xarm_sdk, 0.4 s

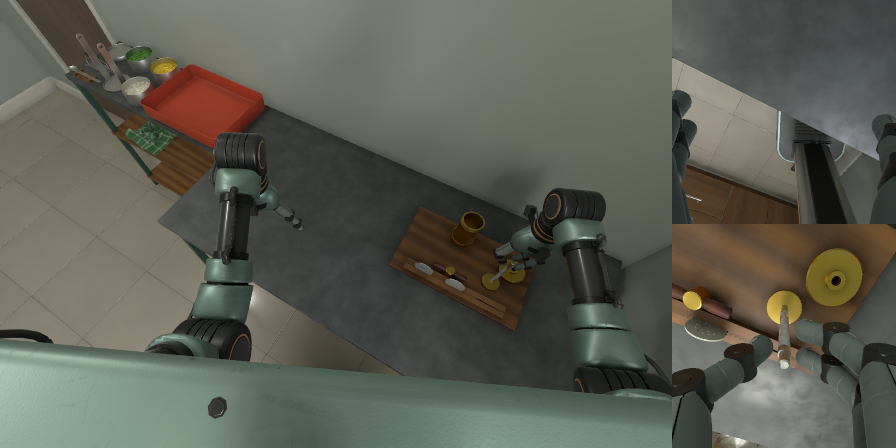R 468 -390 142, 0 0 -100, 3 -100 0, 16, tips 0 -17 144, 12 16 146, -12 16 146. L 480 194 218, 0 0 -100, 0 -100 0, 126, tips 0 75 145, 12 -74 147, -12 -74 147. Base. Camera 121 5 862, 50 4 -86, 8 -100 0
right.set_servo_cartesian([467.8, -390.1, 142.4, -179.9, 0.2, 2.0])
right.set_gripper_position(105)
right.move_thumb(0.0, -16.7, 144.3)
right.move_index(11.5, 15.9, 145.7)
right.move_middle(-11.5, 16.2, 146.2)
left.set_servo_cartesian([479.6, 194.5, 217.9, -180.0, 0.1, 0.0])
left.set_gripper_position(850)
left.move_thumb(0.0, 75.1, 145.4)
left.move_index(11.5, -74.1, 146.5)
left.move_middle(-11.5, -74.1, 146.5)
base.move(0.0, 0.0, 0.0)

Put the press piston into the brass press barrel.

right.set_servo_cartesian([466.7, -389.9, 135.2, -179.9, 0.2, 2.0])
right.set_gripper_position(118)
right.move_thumb(0.0, -18.0, 145.6)
right.move_index(11.5, 16.8, 146.4)
right.move_middle(-11.5, 17.0, 146.6)
left.set_servo_cartesian([479.2, 194.5, 218.1, -180.0, 0.2, 0.0])
